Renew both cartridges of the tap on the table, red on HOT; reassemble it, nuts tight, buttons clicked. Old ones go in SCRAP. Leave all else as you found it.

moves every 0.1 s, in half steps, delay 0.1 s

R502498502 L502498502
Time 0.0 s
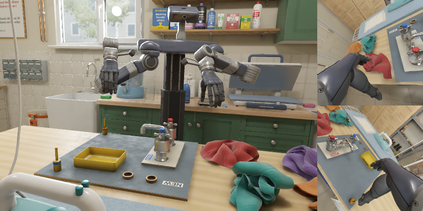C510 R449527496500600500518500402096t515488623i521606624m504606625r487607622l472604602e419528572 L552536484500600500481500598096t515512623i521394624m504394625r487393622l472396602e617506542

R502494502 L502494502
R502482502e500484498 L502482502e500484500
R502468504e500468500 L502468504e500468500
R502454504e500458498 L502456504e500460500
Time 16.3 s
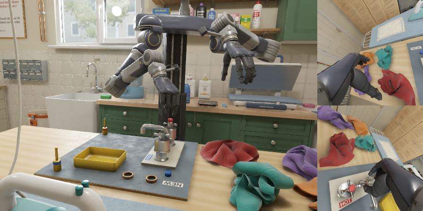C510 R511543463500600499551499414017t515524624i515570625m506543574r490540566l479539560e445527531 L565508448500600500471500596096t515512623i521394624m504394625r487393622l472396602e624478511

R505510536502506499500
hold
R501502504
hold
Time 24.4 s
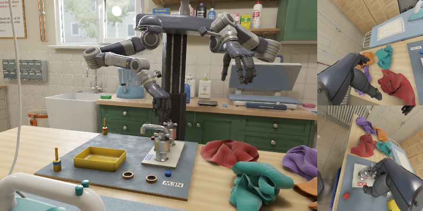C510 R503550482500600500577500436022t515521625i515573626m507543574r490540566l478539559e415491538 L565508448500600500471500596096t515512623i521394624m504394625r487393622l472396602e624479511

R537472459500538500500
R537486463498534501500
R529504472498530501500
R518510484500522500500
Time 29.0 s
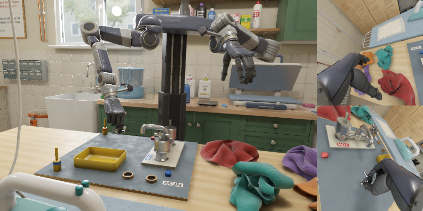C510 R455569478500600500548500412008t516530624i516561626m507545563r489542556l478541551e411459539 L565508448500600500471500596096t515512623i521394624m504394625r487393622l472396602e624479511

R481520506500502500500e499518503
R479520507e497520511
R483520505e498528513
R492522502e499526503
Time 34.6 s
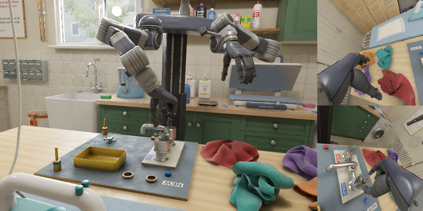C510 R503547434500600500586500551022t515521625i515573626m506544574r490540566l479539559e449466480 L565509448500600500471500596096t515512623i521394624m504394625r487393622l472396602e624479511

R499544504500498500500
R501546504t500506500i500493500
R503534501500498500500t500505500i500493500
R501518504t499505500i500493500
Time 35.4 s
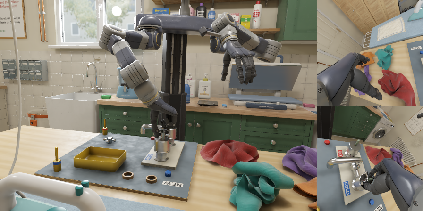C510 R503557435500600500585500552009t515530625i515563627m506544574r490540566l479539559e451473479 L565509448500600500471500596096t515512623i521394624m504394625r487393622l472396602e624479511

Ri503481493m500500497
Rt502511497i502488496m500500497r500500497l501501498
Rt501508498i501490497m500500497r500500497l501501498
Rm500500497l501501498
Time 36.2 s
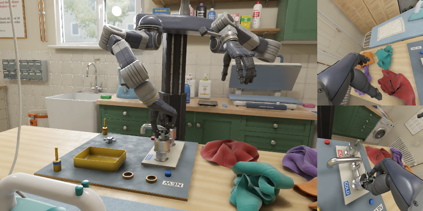C510 R503557435500600500585500552008t515531624i516562626m507544567r490540560l479541554e451473479 L565509448500600500471500596096t515512623i521394624m504394625r487393622l472396602e624479511

Rm500500497r500501498l500501498
hold
hold
Rm500501499r500501499
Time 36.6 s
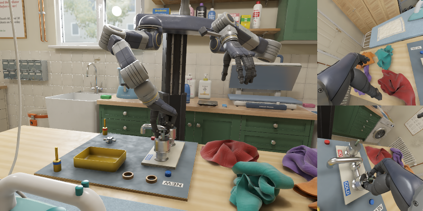C510 R503557435500600500585500552008t515531624i516562626m507544563r490541557l478542551e451473479 L565509448500600500471500596096t515512623i521394624m504394625r487393622l472396602e624479511

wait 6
R501492502
R501484502
R501470504t501510497i501488496r500501499
R501458504t502512496i502486495
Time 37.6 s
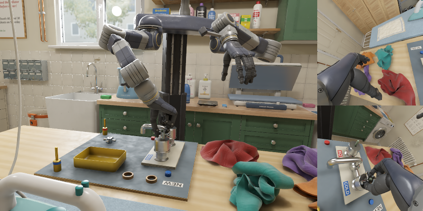C510 R503556435500600500585500552008t515531624i516562626m507545563r490542556l478542551e451472479 L565509447500600500471500596096t515512623i521394624m504394625r487393622l472396602e624479511

R501456502t501508498i501489497
R501462502
R501478504t501510498i502488497
Rt501509498i502490497
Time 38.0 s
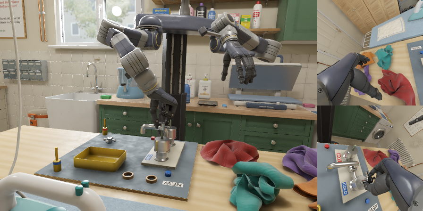C510 R503548435500600500585500552008t516530624i515562626m507545563r490543556l478542551e449467480 L565509448500600500471500596096t515512623i521394624m504394625r487393622l472396602e624479511

Rt501511497i502489496
Rt502513496i502487495
Rt502515495i502485495
Rt502517494i503483494
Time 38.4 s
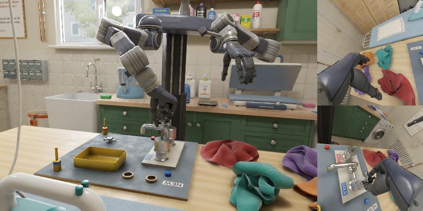C510 R503547435500600500585500552008t516530624i516561625m507545563r490543556l478542551e449467480 L565509447500600500471500596096t515512623i521394624m504394625r487393622l472396602e624479511

R485498507500506500500t502519494i503482493
R461498515500516500500i503481493
R434504523500528500500
R415512529500534500500t501517495i502482494
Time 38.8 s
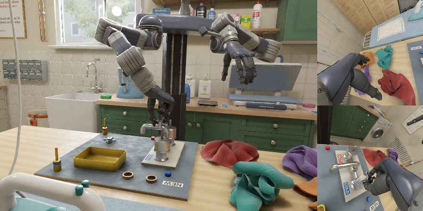C510 R499547436500600500588500547007t516531624i516561625m507545563r490543556l478542551e445466482 L566509447500600500471500596096t515512623i521394624m504394625r487393622l472396602e624479511

R407518532500538500500
R407522532500538500500
R409524531500538500500
R411526530500538500500
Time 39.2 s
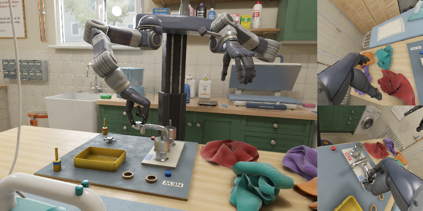C510 R479551442500600500598500521008t516530624i515561626m507545563r490543556l478542551e429465496 L565508448500600500471500596096t515512623i521394624m504394625r487393622l472396602e624479511

R412528532500538500500
R411528530498538501500
R411530530498538501500
R411534530500536500500
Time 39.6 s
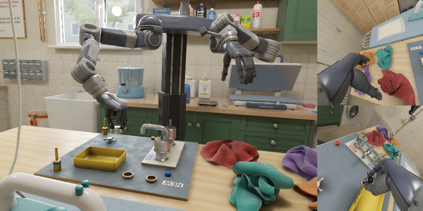C510 R459558448500600500600500492008t516530624i515561626m507545563r490543556l478542551e419468511 L565509447500600500471500596096t515512623i521394624m504394625r487393622l472396602e624479511

R413538530500536500500
R414540527501538502500
R422546527501538502500
R436554523500536500500
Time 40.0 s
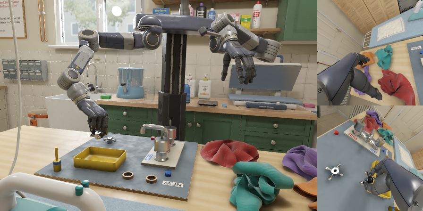C510 R440567454500600500593500464008t516530624i515561626m507545563r490543556l478542551e414473524 L565509448500600500471500596096t515512623i521394624m504394625r487393622l472396602e624479511

R457552516500526500500
R482540508501512502500
R497524503t500508498i501491497
R503510501498500501500t500501500i500499500
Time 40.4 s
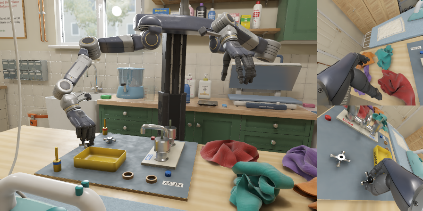C510 R429578457500600500585500447008t516530624i515561626m507545563r490543556l478542551e414480529 L565508448500600500471500596096t515512623i521394624m504394625r487393622l472396602e624479511

Rt500499500i500501500
Rt500498500i500503500
Rt500497500i499503500
Rt500492500i500509500m500500502r500499502l500499501
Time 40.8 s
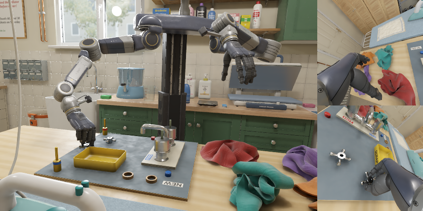C510 R429579457500600500584500446011t516528624i515563626m507545563r490543556l478542551e414481529 L566509448500600500471500596096t515512623i521394624m504394625r487393622l472396602e624479511

Rt500493500i500509500m500498506r500497503l501497503
Rt499496500i500506499m500499504r500498506l501498505
Rm499500506r500499504
R503480503m499500506l500500502
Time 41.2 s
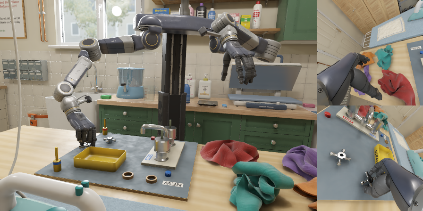C510 R429579457500600500584500447022t515521624i515572626m507544567r490540559l479539554e414481529 L565509447500600500471500596096t515512623i521394624m504394625r487393622l472396602e624479511

R501460504r500500502l500500502
R501454504m500500503
R501460504m500500502r500500502
R501474502r500500502l500500502
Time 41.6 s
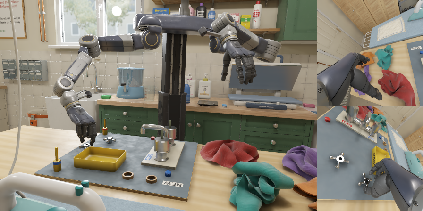C510 R429573457500600500584500447022t515521624i515573625m506544573r490540563l478539557e413477530 L565509448500600500471500596096t515512623i521394624m504394625r487393622l472396602e624479511

Rr500500502
Rr500500502
Ri500499500l501500501
hold
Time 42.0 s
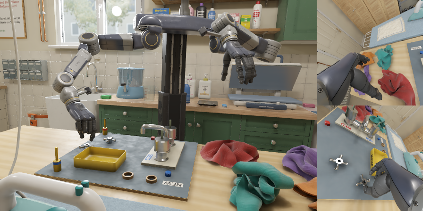C510 R429570457500600500584500446022t515521624i515573625m506543574r490540565l478539559e413474531 L565509448500600500471500596096t515512623i521394624m504394625r487393622l472396602e624479511

Rt500498500i500503501m500500502
Rt500489501i501513502m499502517
Rt500477501i504523501m499521540
Rt500472499i507525499m499545546
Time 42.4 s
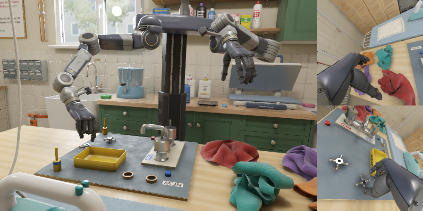C510 R429570457500600500585500447033t515514625i516583627m505543586r490540566l479539559e413474531 L565509448500600500471500596096t515512623i521394624m504394625r487393622l472396602e624479511

Rt501478497i506518497m501554531
Ri505510498m501540510
Rm501522500
hold
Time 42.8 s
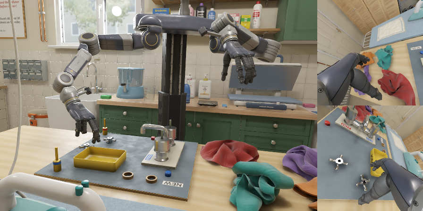C510 R429570457500600500585500447096t515489623i523606624m506600626r490540566l479539559e413474531 L565509447500600500471500596096t515512623i521394624m504394625r487393622l472396602e624479511

hold
hold
hold
Re501520508
Re502534518
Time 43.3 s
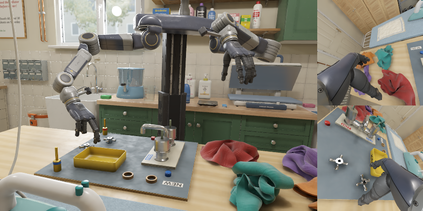C510 R429570457500600500585500447096t516488623i524604625m506606625r490540566l479539559e413474531 L565509448500600500471500596096t515512623i521394624m504394625r487393622l472396602e624479511

Re503538522
R507494502t499510501i500495500m500494500e504532518
R524478497t499517501i500488500m500487500e500506506
R544462488t500516501i500490500m500487500e497478490
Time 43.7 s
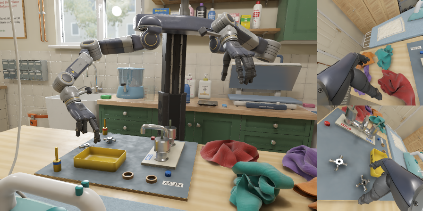C510 R430570457500600500584500446096t515490623i524602625m506604625r490540566l479539559e413482535 L565509448500600500471500596096t515512623i521394624m504394625r487393622l472396602e624479511

R569454480t500507500i500493498m500487500e497468484
R589456476t500504500i500498499m500495500
R598458473i500495500m500495500
R600460472t500506500i500498500m500499500
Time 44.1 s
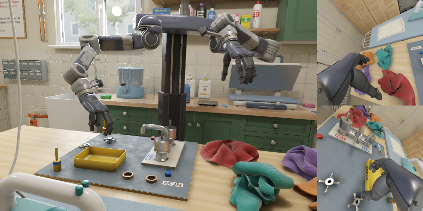C510 R446560452500600500585500447069t515506624i524590625m506589625r490540566l479539559e412475533 L565509448500600500471500596096t515512623i521394624m504394625r487393622l472396602e624479511

R599464475500500500500t500511500i500495501m500496500r500500498l500500498e511472448
R599466475t500500501i500498500m500499500r499500500l499500500e515478447
R600468472t500496500r500500501l500500501
R600470472
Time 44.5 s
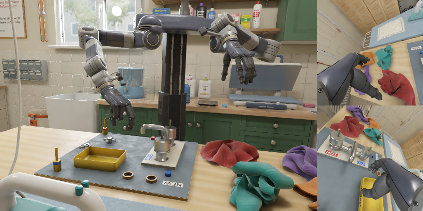C510 R468552445500600500585500447060t515511625i523586626m506586625r490540565l478539559e414468522 L565508447500600500471500596096t515512623i521394624m504394625r487393622l472396602e624478511

R600474472
R602474472
R600480472
R593486477
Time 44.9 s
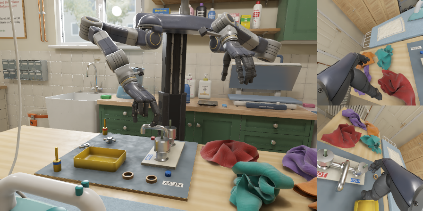C510 R490547439500600500585500447064t515507624i524586625m506586625r490540566l479539560e422460506 L565509447500600500471500596096t515512623i521394624m504394625r487393622l472396602e624478511

R570498482
R543506490
R518504498
hold
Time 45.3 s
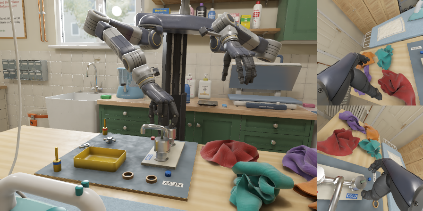C510 R504547435500600500585500447064t515507624i524586625m506586625r490540566l479539560e432457494 L566509447500600500471500596096t515512623i521394624m504394625r487393622l472396602e624478511

hold
hold
R503522501
R502544499
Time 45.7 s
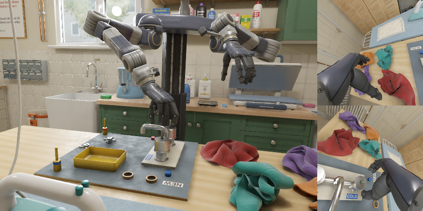C510 R503547435500600500584500446064t515507624i524586625m506586625r490540566l479539560e432457494 L565508448500600500471500596096t515512623i521394624m504394625r487393622l472396602e624478511

R501556502
R501556502t500505500i500495500m501496500
R501546502t500506500m501495500e503548497
R501530504i500495500m500495500e502536499
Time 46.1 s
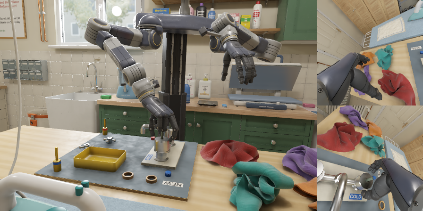C510 R503559434500600500585500447062t515508624i524585625m506585625r490540566l479539560e433465492 L565509447500600500471500596096t515512623i521394624m504394625r487393622l472396602e624478511

R501514504t500505500i500495500m500495500e502518499
R501504504t500504500i500495500m500495500e503506497
Rt500504500i500495500m500495500e503504497
Rt500499500i500501500m500495500
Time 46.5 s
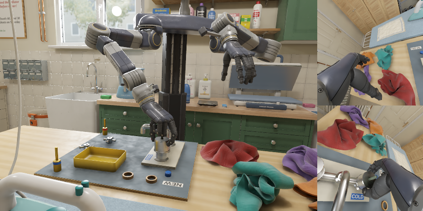C510 R503563435500600500585500447049t515514624i524578625m506578625r490540566l479539560e433470492 L565509448500600500471500596096t515512623i521394624m504394625r487393622l472396602e624478511

R501498502t500504500i500499500m500499500l500500499
Rt501510499i500496499m500498499r500500497l500500498
Rt501516498i499493499m500496498l501500497
Rm500494498r500500497
R503496501t501515498i499492499m500493499r500500497l501501497
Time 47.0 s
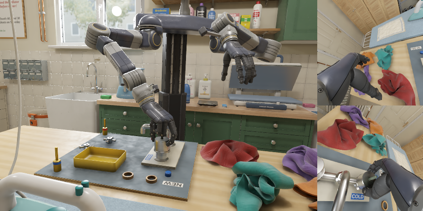C510 R503563435500600500585500447046t515516624i524577625m506577625r491540564l479539558e433470492 L565509448500600500471500596096t515512623i521394624m504394625r487393622l472396602e624478511

R503488501
R501478504r500500497l500500498
R501462504r499500497l500500498
R501446504
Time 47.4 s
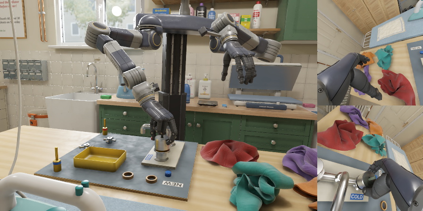C510 R503561434500600500585500447046t515516624i523577625m507577625r491540561l479540555e433468492 L565509447500600500471500596096t515512623i521394624m504394625r487393622l472396602e624478511

R501438502r500501497l500501498
R503440503
R503446503
R501456502r499501499l500501499
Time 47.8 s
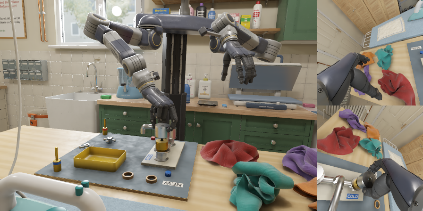C510 R503549435500600500585500447046t515516624i523577625m507577625r490541557l479540552e432459493 L565509448500600500471500596096t515512623i521394624m504394625r487393622l472396602e624478511

R501474502
R501490504
Rr500501499
hold
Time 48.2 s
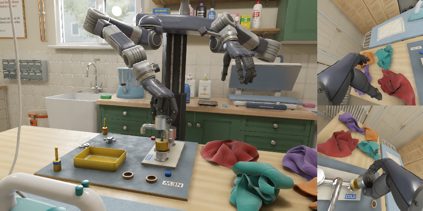C510 R503543435500600500585500447046t515516624i523577625m507577625r490542557l478541552e432455495 L565509448500600500471500596096t515512623i521394624m504394625r487393622l472396602e624478511

R499498503
R480496510
R458496520
R432512530
R415530537
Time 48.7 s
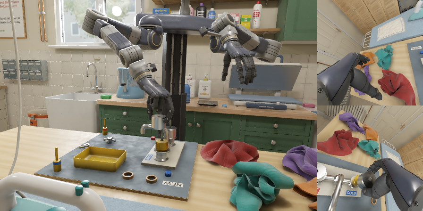C510 R499543436500600500584500446046t515516624i523577625m507577625r490542556l478542551e428455498 L566509447500600500471500596096t515512623i521394624m504394625r487393622l472396602e624478511

R410540539
R410546539
R411550537
R415552537
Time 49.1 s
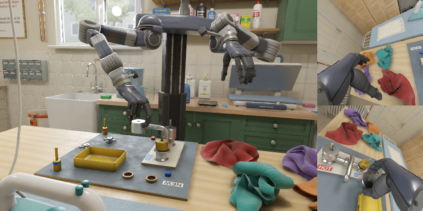C510 R479551444500600500584500447046t515516624i523577625m507577625r490542556l478542551e418464513 L565508448500600500471500596096t515512623i521394624m504394625r487393622l472396602e624478511

R417554537
R419556536e490560554
R430560531
R447558523
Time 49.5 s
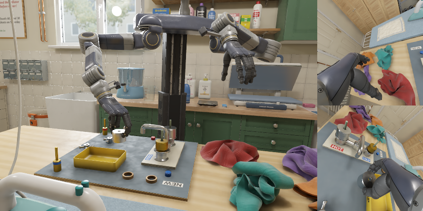C510 R460564452500600500584500447046t515516624i523577625m507577625r490542556l478542551e414476527 L565509448500600500471500596096t515512623i521394624m504394625r487393622l472396602e624479511

R471546514
R492530507t500511499i500494500m500495499
R503516503t500504500i500498500m500498500
R503506501t500499500i500501500m500501500
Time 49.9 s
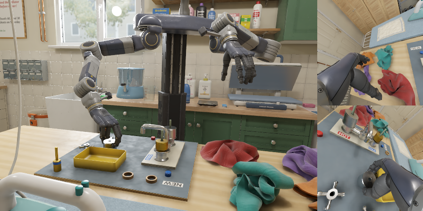C510 R453575455500600500585500447046t515516624i524577625m507577625r490542556l478542551e414484531 L565509447500600500471500596096t515512623i521394624m504394625r487393622l472396602e624479511

Rt500498500i500502500m500502500
Rt500497500i500504500m500504500
Rt500496500i500504500m500504500
Rt500494500i500506500m500507500r500500503l500499502
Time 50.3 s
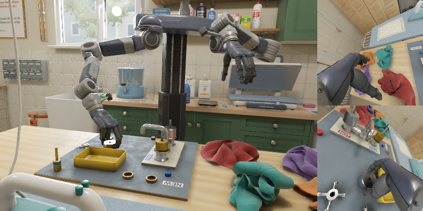C510 R453575455500600500585500447050t515514625i524579625m507578625r490542556l478542551e415485531 L566509448500600500471500596096t515512623i521394624m504394625r487393622l472396602e624479511

Ri500505500r500499504l501498506
Rr500500505
R501494504r500500504l500500502
R503474501r500500503l500500502
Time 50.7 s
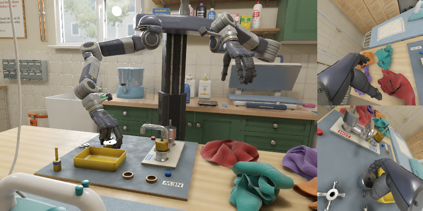C510 R453576455500600500585500447062t515508625i524585625m507585625r490542560l479540555e415485531 L565509447500600500471500596096t515512623i521394624m504394625r487393622l472396602e624479511

R503456501500502500500
R503466501r500500502l501499503e497500516
R503486503e505540523
Re512556524
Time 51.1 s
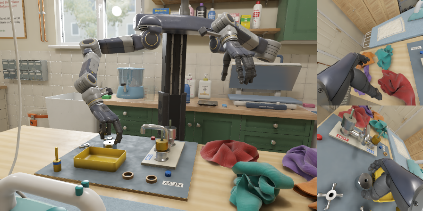C510 R453569454500600500584500446063t515507625i524586625m507586625r490542564l479539558e414482532 L565509448500600500471500596096t515512623i521394624m504394625r487393622l472396602e624479511

R501498502r500499501e516558524
Re521564521
Rr500499501e525562519
Re528560516
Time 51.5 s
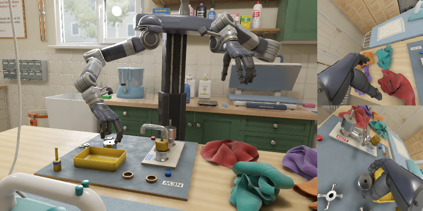C510 R453569455500600500584500446063t515507625i524586625m507586625r490541565l479539560e417495538 L565509448500600500471500596096t515512623i521394624m504394625r487393622l472396602e624479511

Re531558511
Re534558508
Re539558504
Re542556501
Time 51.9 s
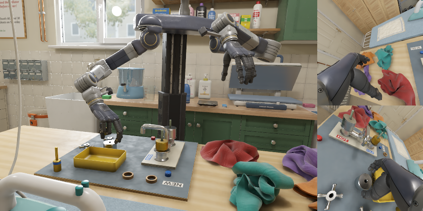C510 R453569455500600500584500446063t515507625i524586625m507586625r490540566l479539560e424508542 L565509448500600500471500596096t515512623i521394624m504394625r487393622l472396602e624479511

Re544552499
Re546548494
Re548544491
Re549542489
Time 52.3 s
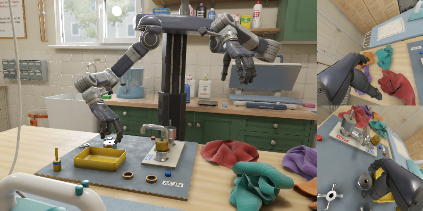C510 R453569455500600500584500446063t515507625i524586625m507586625r490540566l479539560e433520542 L565508448500600500471500596096t515512623i521394624m504394625r487393622l472396602e624479511

Re548538485
Re547532483
Re545528482
Re544524480
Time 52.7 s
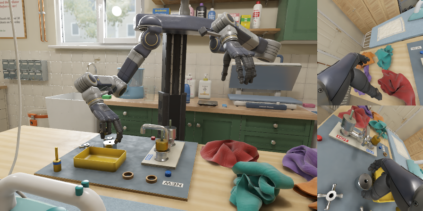C510 R453569455500600500584500446063t515507625i524586625m507586625r490540566l479539560e444528540 L565509448500600500471500596096t515512623i521394624m504394625r487393622l472396602e624478511

Re542522480
Re540518479
Re538514480
Re535512478
